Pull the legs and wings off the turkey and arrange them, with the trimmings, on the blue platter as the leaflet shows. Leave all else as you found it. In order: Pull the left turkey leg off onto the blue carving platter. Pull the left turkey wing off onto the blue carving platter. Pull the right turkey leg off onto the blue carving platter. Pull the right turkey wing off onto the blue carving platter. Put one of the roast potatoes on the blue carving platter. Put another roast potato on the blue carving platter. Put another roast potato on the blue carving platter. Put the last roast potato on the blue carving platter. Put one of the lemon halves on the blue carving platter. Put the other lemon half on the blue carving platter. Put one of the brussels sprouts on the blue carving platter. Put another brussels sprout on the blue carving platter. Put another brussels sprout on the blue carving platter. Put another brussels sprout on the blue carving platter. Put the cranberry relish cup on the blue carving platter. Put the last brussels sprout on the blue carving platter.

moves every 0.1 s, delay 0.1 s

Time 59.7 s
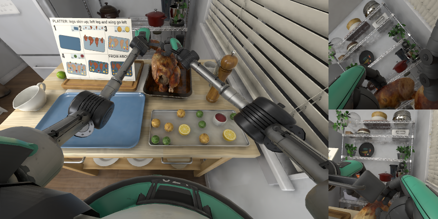C553 R500582409441561553515444581020t514528624i524563625m506563625r490540566l478539559e565567290 L478580432500573568499568427035t517483624i523431625m506436624r490457556l478458551e448574303 E509550

R501478500t488473498 Lt503460487i499517495m500516492
R500477500t491485498 Lt502461487
R500478499t502508501 L502498499t502462488i499517495
R501478498t511525502e508488504 L507493497m500516493
R503473498t512527501e510485504 L514487495i498516495
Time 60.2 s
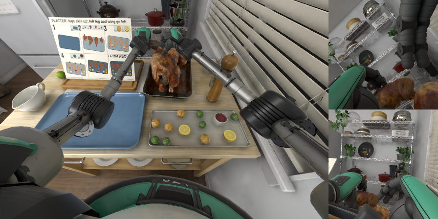C553 R500573409442562552515445582050t502500623i524565625m506565625r490540566l478539559e567563291 L478580432500573568499568427034t517483624i523431625m505436624r490457556l478458551e448574302 E509550

R508462498t509519500e514480504 L524478492t502462488
R514452498t504509499e518476504 L532471487e505492504
R517446496e519472503 L536467481e498492505
R519445495t501502500e519471502 L534469475e495494504
R520445495e517471501 L529471468e491495503
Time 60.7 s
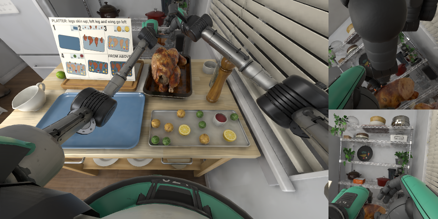C553 R505552408442562552515445582023t514527624i524565625m506565625r490540566l478539559e574553293 L491569427500573568499568427035t517483624i523431625m506436624r490457556l478458551e450572304 E509550

R521446496e515471500 L526474463t501463489e488498500
R522446496e513471499 L520478457e489505497
R522449496e510473498 L515483453
R519457496 L509487450
R513469497 L505489449
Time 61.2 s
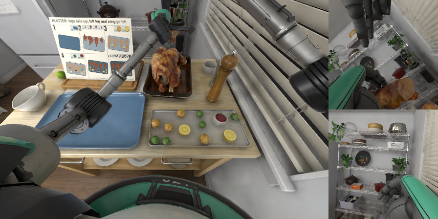C553 R516525406442562552515445582022t515528625i524565625m506565625r490540566l478539559e582538293 L503556407500573569500569427035t516483624i523431625m506436624r490457556l478458551e445573303 E509550

R507484498 L500493449499500501500
L497496453
L497498464
L497499476
L498499488
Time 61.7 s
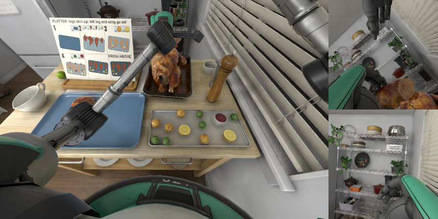C553 R520517406442563552514445582022t515528625i524565625m506565625r490540566l478539559e583534292 L504553383500573569499569427035t516483624i523431625m506436624r490457556l478458551e440581297 E509550

hold
hold
L500500500
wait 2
R499500500 L500499498
R499501501 L500498497
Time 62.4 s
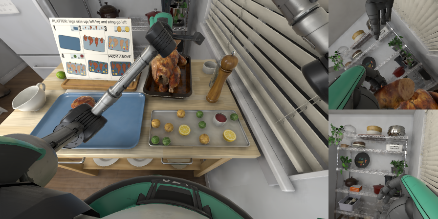C553 R519517406442562552515445582022t515528625i524565625m506565625r490540566l478539559e583534292 L503553380499573568499568427035t516483624i523431625m506436624r490457556l478458551e440582296 E509550

hold
hold
hold
B500501502
B500505511
B499511525
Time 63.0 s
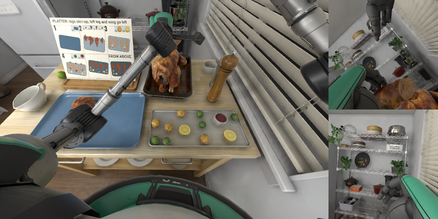C553 R519517406442562552515445582022t515528625i524565625m506565625r490540566l478539559e582534292 L503552380499573568499568427035t516483624i523431625m506436624r490457556l478458551e440582296 E509550

B499517540
B498522553
B497527564
B497531571
B497532575
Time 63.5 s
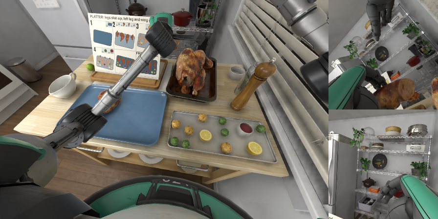C553 R519517406442562552515445582022t515528625i524565625m506565625r490540566l478539559e585534290 L503553380499573568499568427035t516483624i523431625m506436624r490457556l478458551e443582297 E509550

B496532577
B496531575
Lt504463489m500516492 B497529568
B498526559
B499521547
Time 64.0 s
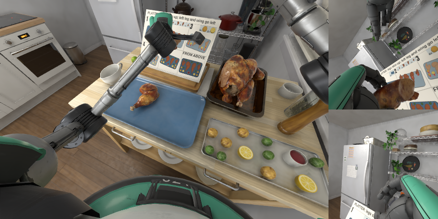C553 R519517406442563552514445582022t515528625i524565625m506565625r490540566l478539559e586534291 L503553380499573568499568427035t516483624i523431625m506436624r490457556l478458551e443582297 E509550

B499514533
B499507518
hold
hold
hold
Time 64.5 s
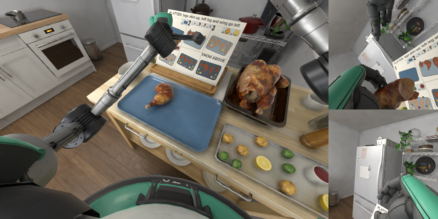C553 R519517406442563552515445582022t515528625i524565625m506565625r490540566l478539559e582534293 L503552380499573568499568427035t517483624i523431625m507436624r490457556l478458551e440582296 E509550

hold
hold
hold
hold
hold
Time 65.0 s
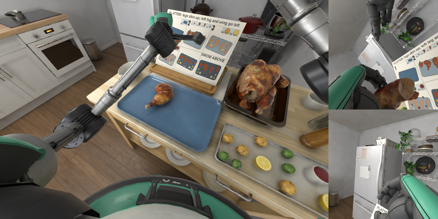C553 R519517406442563552515445582022t515528625i524565625m506565625r490540566l478539559e583534292 L503553380499573568499568427035t517483624i523431625m507436624r490457556l478458551e440582296 E509550

hold
hold
L496495500501503500500
L492493501502506500500
L480504505504509500500
